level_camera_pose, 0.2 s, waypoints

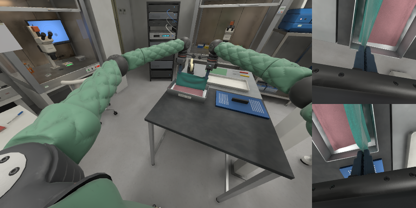R 388 374 764, 0 100 0, 46 0 89, 3. L 200 373 859, 0 100 0, -46 0 -89, 3. Base. Camera 1271, 0 64 76, 100 0 0
R597594441500600500546500589003 L550593465500600500454500411003 B500500500

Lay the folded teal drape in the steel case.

R592607430500600500546500589006 L544607454500600500454500411000
